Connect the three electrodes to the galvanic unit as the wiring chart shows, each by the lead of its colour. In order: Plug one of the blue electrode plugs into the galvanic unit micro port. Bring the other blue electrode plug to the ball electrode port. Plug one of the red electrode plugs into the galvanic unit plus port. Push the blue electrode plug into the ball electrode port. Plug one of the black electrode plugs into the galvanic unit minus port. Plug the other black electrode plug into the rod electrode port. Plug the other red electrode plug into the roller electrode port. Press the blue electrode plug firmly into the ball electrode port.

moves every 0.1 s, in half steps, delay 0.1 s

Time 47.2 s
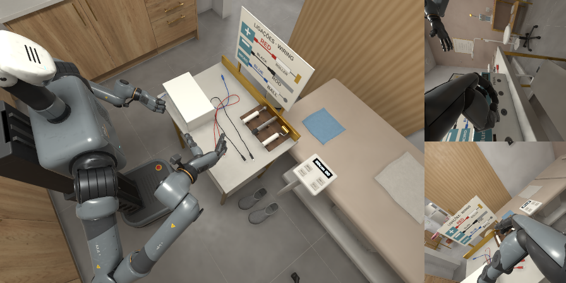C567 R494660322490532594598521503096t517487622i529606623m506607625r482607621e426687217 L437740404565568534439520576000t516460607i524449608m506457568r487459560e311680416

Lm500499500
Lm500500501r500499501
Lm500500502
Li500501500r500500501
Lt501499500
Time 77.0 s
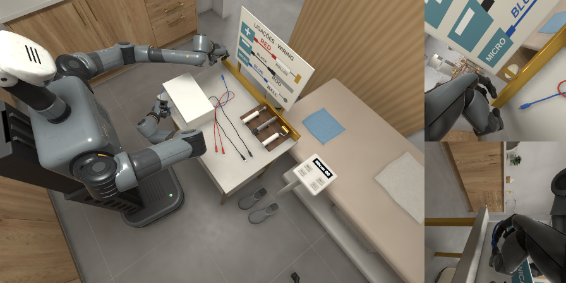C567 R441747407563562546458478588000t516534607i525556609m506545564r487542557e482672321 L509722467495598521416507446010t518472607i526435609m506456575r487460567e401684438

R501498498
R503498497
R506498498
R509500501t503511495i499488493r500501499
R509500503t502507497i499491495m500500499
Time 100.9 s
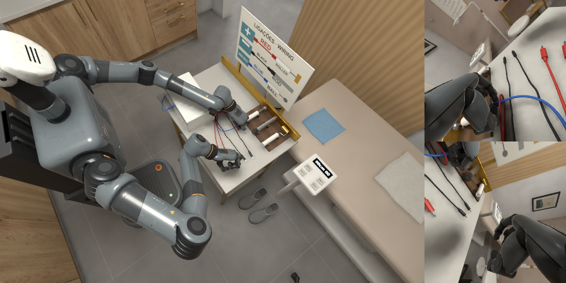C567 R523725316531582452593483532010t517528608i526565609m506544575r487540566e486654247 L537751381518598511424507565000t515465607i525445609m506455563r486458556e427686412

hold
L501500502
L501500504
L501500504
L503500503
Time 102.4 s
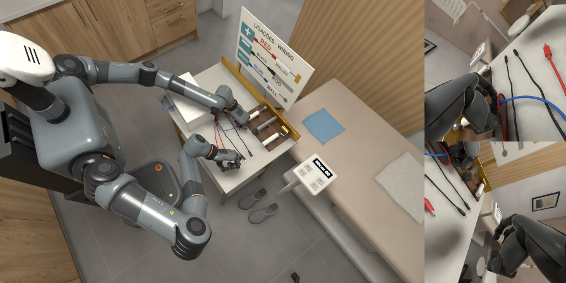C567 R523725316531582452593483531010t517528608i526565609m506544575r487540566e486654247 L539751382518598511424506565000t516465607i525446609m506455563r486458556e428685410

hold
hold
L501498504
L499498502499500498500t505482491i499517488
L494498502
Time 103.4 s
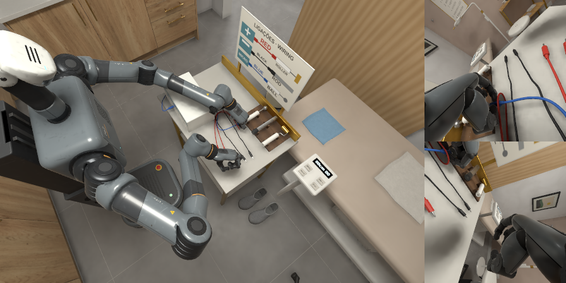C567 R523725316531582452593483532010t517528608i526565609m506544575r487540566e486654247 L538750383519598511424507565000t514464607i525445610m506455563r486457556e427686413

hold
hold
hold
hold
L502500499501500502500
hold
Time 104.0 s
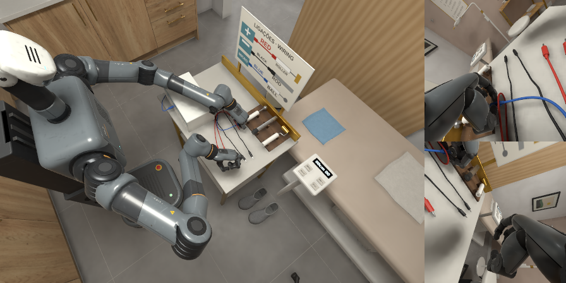C567 R523725316531582452593483531010t517528608i526565609m506544575r487540566e486654247 L538750383519598511424507565000t514464607i525445610m506455563r486456556e427686413

L504500501
L505500503
L506498506
L506500506t504490495i499511493m500500501r500501500
L507500504t504488495i499513492
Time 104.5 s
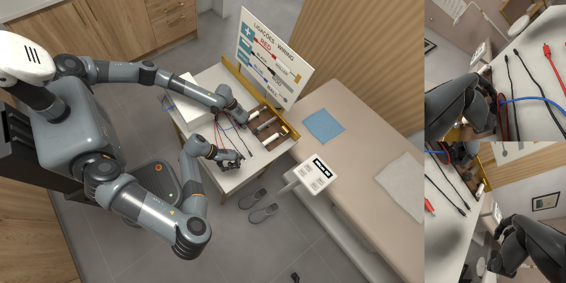C567 R523725316531582452593483531010t517528608i526565609m506544575r487540566e486654247 L538750383518598511424506565000t515464607i525445610m506455563r486456556e428685411

L510500505t504486493i499514490
L511500507t504484492i499516489
L509500510t505483491i499517488
Lt505482490i499518487
L501502502
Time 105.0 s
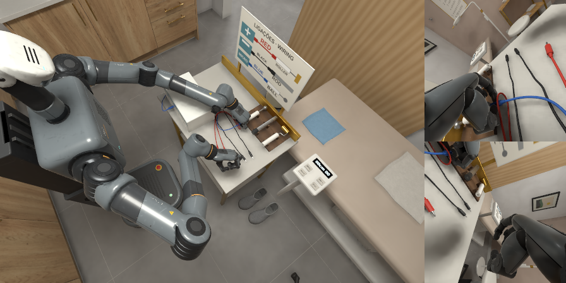C567 R523725316531582452593483531010t517528608i526565609m506544575r487540566e486654247 L539751384518598511424506565000t516465607i525446610m506455563r486457556e429684410

hold
L498502501
hold
hold
hold
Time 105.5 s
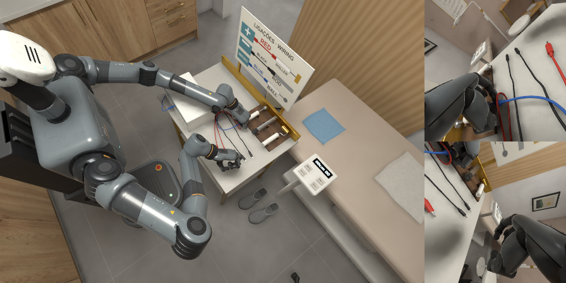C567 R523725316531582452593483532010t517528608i526565609m506544575r487540566e486654247 L539751384518598511424506565000t515464607i525445610m506455563r486457556e429685410

L500500500497494503500
L502498499495488506500
L502498499496486507500t505484492i499516489
L502498499495488506500t504488495i499513492m500500499
L504500501497492503500t504492497i499509494r500499500
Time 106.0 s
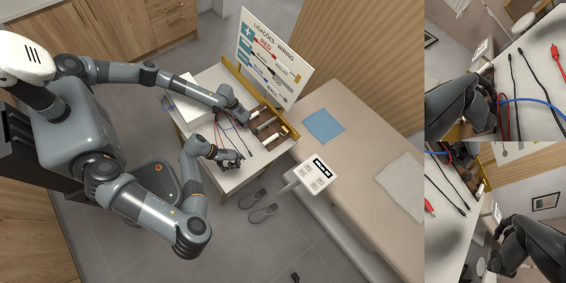C567 R523725316531582452593483532010t517528608i526565609m506544575r487540566e486654247 L539750384513599510420505559000t515464607i525446610m506455563r486457556e429684409

L505500503
L506500505t504491496i499510494
L506500505500500500500t504488495i499512492m500500501
L508500506t504487494i499514491r500501500
Lt504485493i499515490
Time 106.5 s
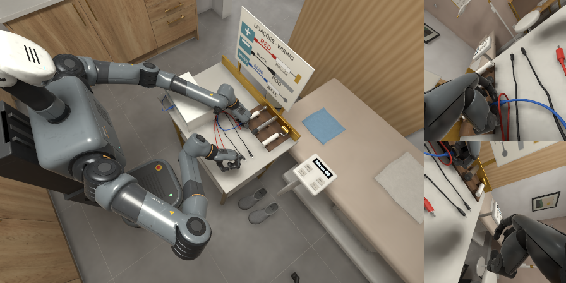C567 R523725316531582452593483531010t517528608i526565609m506544575r487540566e486654247 L540750383512599509418505556000t516465607i525445610m506455563r486456556e430684408

L506500506t504483491i499516488
Lt504481490i498518487
hold
hold
hold
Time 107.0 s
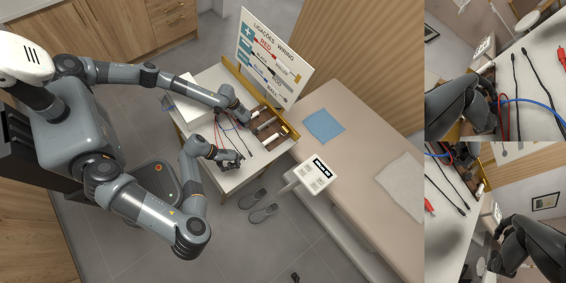C567 R523725316531582452593483531010t517528608i526565609m506544575r487540566e486654247 L540750384511599508417505556000t515465607i525446610m506455563r486457556e431684407

L503500503
L506500505
L508500506501502502500
L509500508
L511500507500500500500
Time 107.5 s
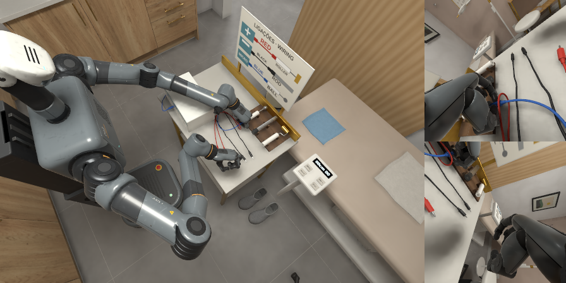C567 R523725316531582452593483532010t517528608i526565609m506544575r487540566e486654247 L540750384511599508418504557000t515465607i525446610m506455563r486457556e431683407

hold
L509500508
hold
hold
R498510513505504503500t500494501i501505500 L506500506
R491522526510506505500t500489500i501511500 L504500507
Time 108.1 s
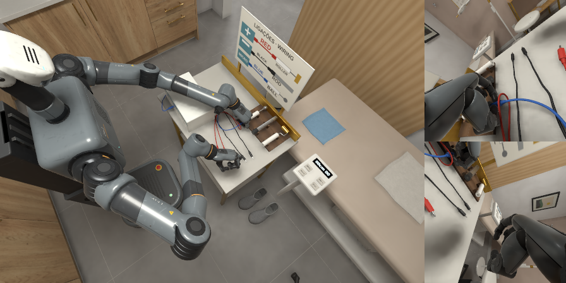C567 R523725316531582452593483531010t517528608i526565609m506544575r487540566e486654247 L541750384511599508418504557000t515465607i525446610m506455563r486457556e431683406

R482536545517512507500t500485504i501516505 L504500505
R475548562524516509500t499483510i501518512 L503500503
R470554572528518510500t500487511
R468556574529520512500e509552551 L503500503
R468556573529520512500e507546550
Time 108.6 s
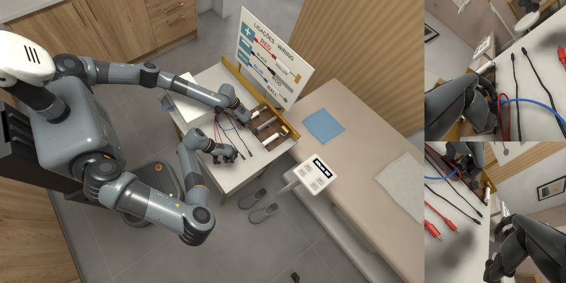C567 R517735329519591464597486517040t517508617i527586619m506544575r487540566e489664256 L541750384511599508418504556000t515465607i525446610m506455563r486457556e431684407

R470552568527518513500
R476540551520512511500
R487524533514508506500
R495512516
hold
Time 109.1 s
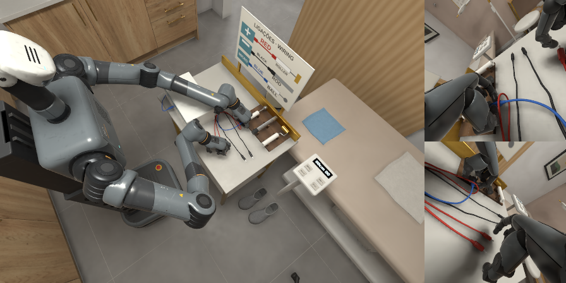C567 R510747345506598482600494501044t517505620i527587621m506544575r487540566e490675266 L540750384511599508418504556000t515465607i525446610m506455563r486457556e431684407

hold
hold
hold
R492498500499498504500
R482494501499498509500
R478498503500498513500
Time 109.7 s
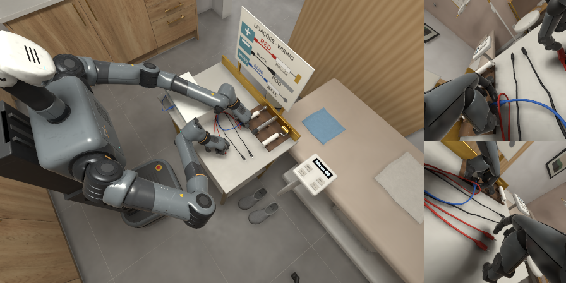C567 R508747346504598483600496502044t517505620i527587621m506544575r487540566e489675266 L540750384511599508418504556000t515465607i525446610m506455563r486457556e431684407

R478504503500496515500
R482514501499498511500
R490522501
R496526501
R501522502
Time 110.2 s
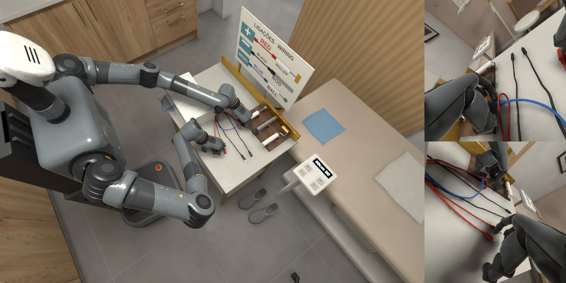C567 R503750346496598482600504503044t517505620i527587621m506544575r487540566e489676266 L540750384511599508418504556000t515465607i525446610m506455563r486457556e431684407

R504514501
R509504501
R513504502
R520504502e505490503
R523502501i500502501
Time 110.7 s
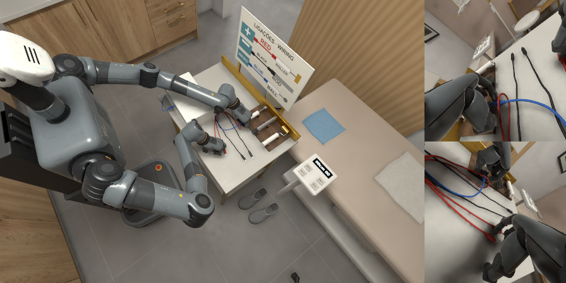C567 R505752347496598483600504503043t517505620i527585621m506544575r487540566e489677266 L540750384511599508418504556000t515465607i525446610m506455563r486457556e431684407

R523502501i500503501
Ri500503501
R504502501
R496492499i501504500
R491480499
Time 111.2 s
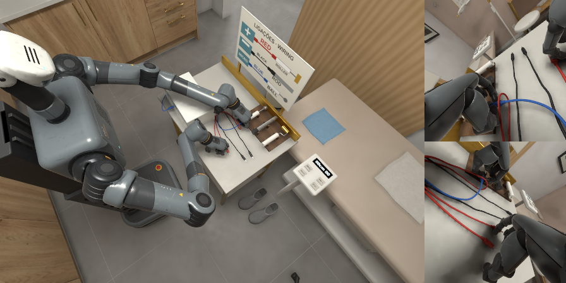C567 R508751347496598483600504503043t517505620i527586622m506544575r487540566e489676267 L540750384511599508418504556000t515465607i525446610m506455563r486457556e431684407

R494482500i500501500
Ri500499500
Ri500498500
hold
Rt500502497i500497496
R501502502t500509489i499492489
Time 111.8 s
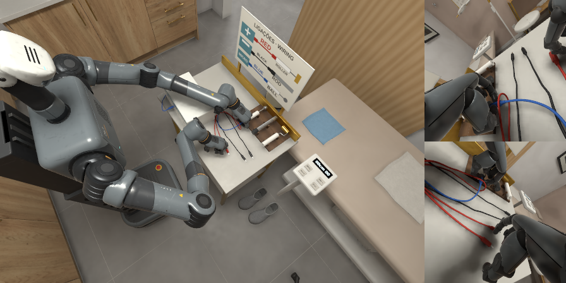C567 R506749347496598483600504503044t517505620i527587621m506544575r487540566e490675266 L540750384511599508418504556000t515465607i525446610m506455563r486457556e431684407

R503504503499498498500t500512488i499488488
R503506503501498496500t500511491i499489492
R503506503t500510496i499490497
R501506504501500498500t500511499i499490499
R501506504i500495500
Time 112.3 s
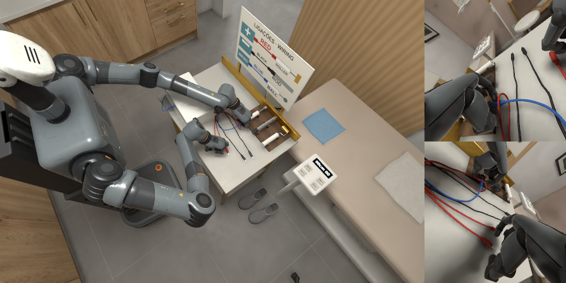C567 R507749347498598483600502504023t517519608i526573609m506544575r487540566e489676267 L540750384511599508418504556000t515465607i525446610m506455563r486457556e431684407

R503504503499500496500t500506500i500495500
R503504503501500496500t501500499i500496498m500500499
R501504504501500496500t500495500i500498500m500500501
R501506504t500499500
R503506503499500498500t500502499i500497499m500499500
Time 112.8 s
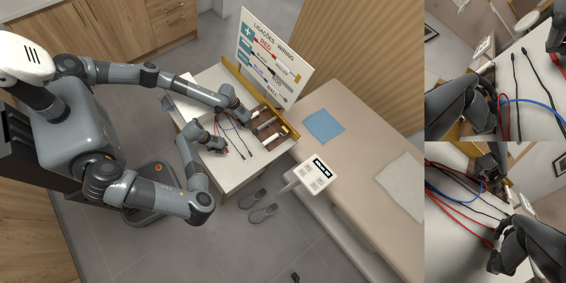C567 R507750348502599483600499504012t518526607i526564608m506544574r487540566e489677268 L540750384511599508418504556000t515465607i525446610m506455563r486457556e431684407

R503506503501500496500t501512496i499489495m500500497r500500498
R503506503t500501500i500499500m500500499r500500501
R503504503501500498500t499500501i500504502m500500501r500500501
R501504504501500496500t499496502m500500502
R501506504
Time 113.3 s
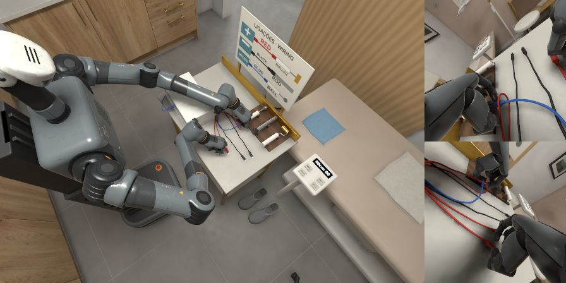C567 R508752349504599484600496504006t518530607i525561608m506544574r487540566e489678269 L540750384511599508418504556000t515465607i525446610m506455563r486457556e431684407

R501510502i500501500
R502512501
R502516499
R502516499
R500516500
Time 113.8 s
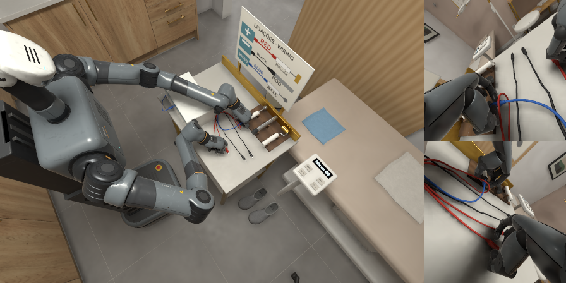C567 R508754349506598484600495504010t517528607i526565609m506544575r487540567e489679270 L540750384511599508418504556000t515465607i525446610m506455563r486457556e431684407

R501514502
R501510502
Ri500500501
Rt501500501
hold
Rt501502501i500498501
Rt501504501i500496501
hold
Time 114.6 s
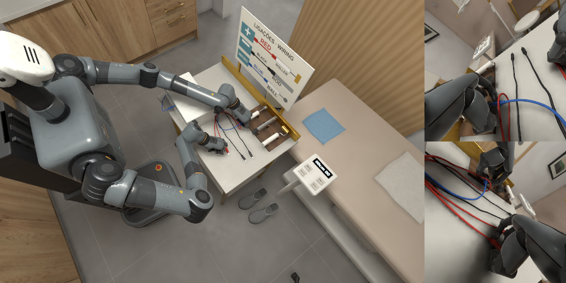C567 R508756349506599484600494504009t517528607i526564608m506544575r487540567e488680270 L540750384511599509418504556000t515465607i525446610m506455563r486457556e431684407

Ri500496501
Ri499496501
Rt500502500i499496500
Rt500502500i499496500
Rt500498500i500500501
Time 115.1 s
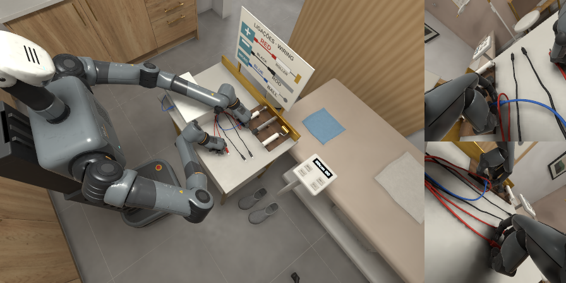C567 R508756350506599484600494504002t517532607i525558608m506544575r487540567e488680270 L540750384511599508418504556000t515465607i525446610m506455563r486457556e431684407

Rt501503498i500496498m500500499r500500499
Rt502509496i500491495m500500497r500500497
Rt502514494i499488493
Rm500500497r500500497
Rt502513495i499488494m500500497r500500497
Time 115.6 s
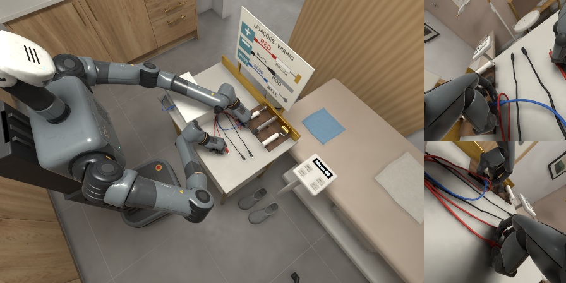C567 R508756350506599484600494504000t517534606i525556607m506544573r487541565e488680270 L540750384511599508418504556000t515465607i525446610m506455563r486457556e431684407

Rm500500497r500500497
Rm500500497r500500497
Rm500500497r500500497
R499506496
R504500486498498501500t505511495m500500497r500501497e503488489
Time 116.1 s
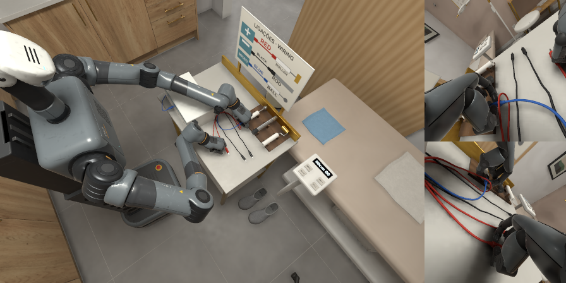C567 R508756350506599484600494504000t515536606i525556608m506544568r487541560e488680270 L540750384511599508418504556000t515465607i525446610m506455563r486457556e431684407

R510492472498494501500e504476474
R520488456500484500500i499487492m500500497
R527490446501476502500t503507497i499491494m500501498r500501499
R528496441501472502500t503505498i499493496m500501498r500501499
R526498442500470500500t503507498i499491495
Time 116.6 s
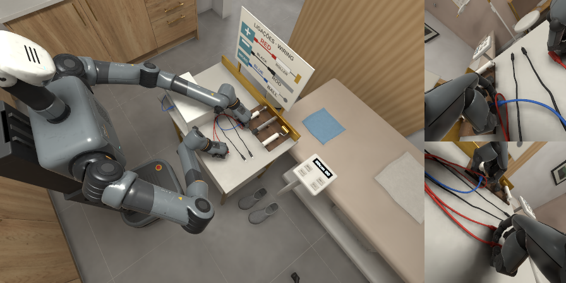C567 R511754341508598484599494515000t516536606i525555608m506544564r487542557e488674260 L540750384511599508418504556000t515465607i525446610m506455563r486457556e431684407

R522500449500466500500t504509497i499490494
R519502459501464502500t504511495i499489493
R513506473501464502500t504513494i499488492e486464462
R510510484501464502500
R506514498500470500500t504514494i499486491
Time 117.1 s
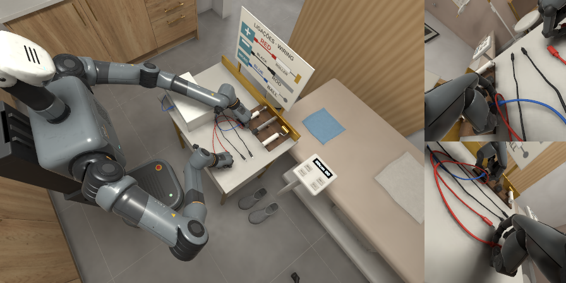C567 R517754329512598487589495545000t516535606i525555608m506545563r486542557e484663245 L540750384511599508418504556000t515465607i525446610m506455563r486457556e431684407

R502514506500476500500
R500510506501486502500t504512495i499487492
R501506502t504510497i499489494
Rt504511496i499488493
Rt505513494i499486491
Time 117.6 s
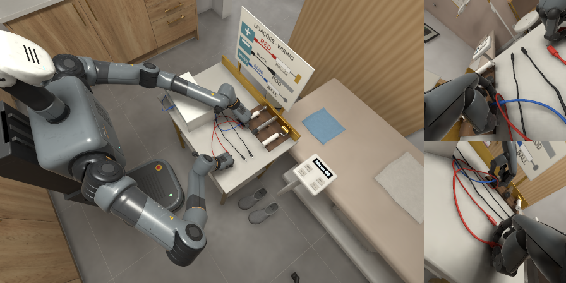C567 R517756329514598490579495561000t516535606i525555608m506545563r486542557e483662243 L540750384511599509418504556000t515465607i525446610m506455563r486457556e431684407

R502502501500500500500t505514494
hold
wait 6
Rt505513494
Rt502506498i499493496
Rt500499500i500499500
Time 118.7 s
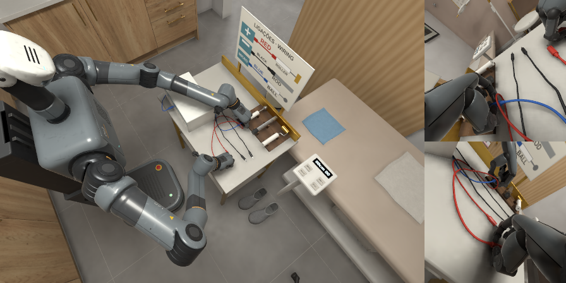C567 R518756329515598490579495561000t516535607i525555609m506545563r486542557e483662243 L540750384511599508418504556000t515465607i525446610m506455563r486457556e431684407

Ri500501500
Rt500499500i500502500
Rt500499500i500503500
hold
Rt501499499i500502500
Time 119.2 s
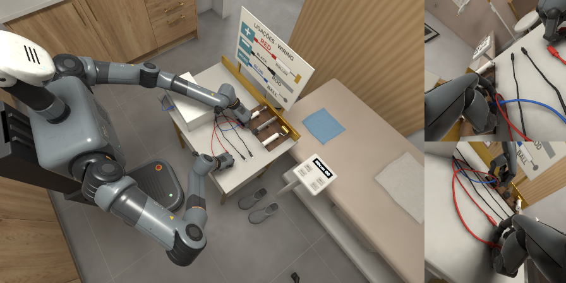C567 R517756329514598490579495561002t515533607i525557609m506545563r486542557e483662243 L540750384511599508418504556000t515465607i525446610m506455563r486457556e431684407

Rt501499499i500502500
R500502500497500497500
R500504500492500488500i500502501
R500504500488500481500t500501501
R500504500484500476500
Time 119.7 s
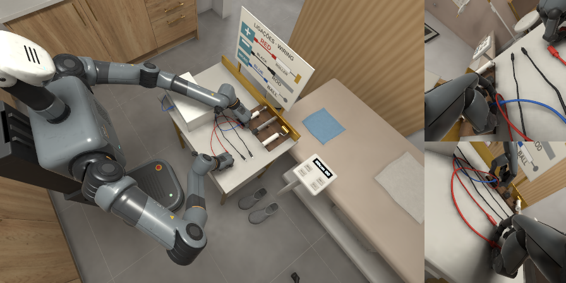C567 R518756329518597487579493561004t516532606i525559608m506545563r486542557e483663243 L540750384511599508418504556000t515465607i525446610m506455563r486457556e431684407

R499504498481500472500
R499504498481500472500t500501500
R501504498479500473500
R501504498477500473500i500501502
R501504498477500473500e509528537
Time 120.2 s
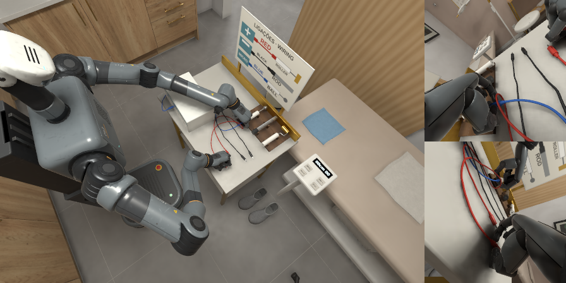C567 R518755329541587473576483563003t516533607i525559608m506545563r486542556e484670249 L540750384511599508418504556000t515465607i525446610m506455563r486457556e431684407

R501506498475500474500
R503506497477500478500
R501506498480500481500
R501508496488502487500
R501508498494502495500
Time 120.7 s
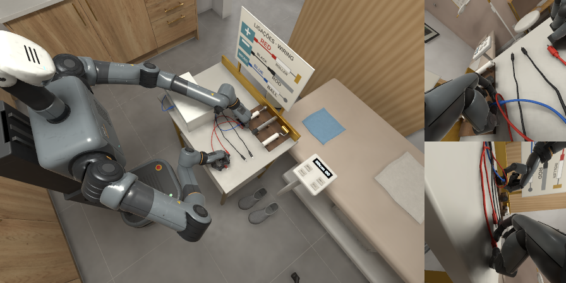C567 R519755328559569458572479566002t516533607i525559609m506545563r486542557e486676257 L540750384511599508418504556000t515465607i525446610m506455563r486457556e431684407

hold
hold
Rt502503501i500497501m500499512r500498510
Rt501505501i499496501
Rt501501501
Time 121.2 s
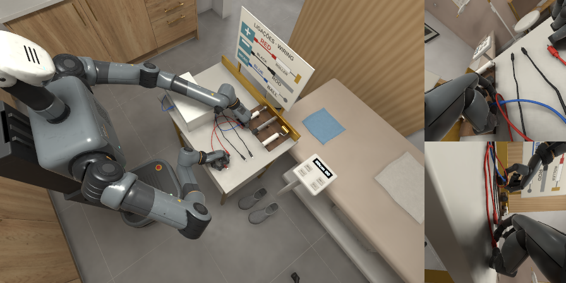C567 R519755328560567456572478566002t516533607i525558609m506544565r487542558e486678258 L540750384511599508418504556000t515465607i525446610m506455563r486457556e431684407

Rt501503498i500497498m500501502
Rt502508495i499492495m500500497r500500498
Rt503514492i499488492r500500497
Rt503514492m500500497
Rt503515492i499487492m500500497r500500497
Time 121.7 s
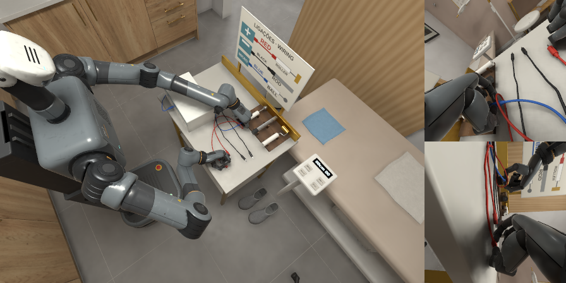C567 R519755328560567456572478566000t516535607i525557608m506544572r487540564e486678259 L540750384511599508418504556000t515465607i525446610m506455563r486457556e431684407

Rm500500497r500500497
Rm500500497
Rm500500497r500500497
R499504496
R498492494m500500497r500501497
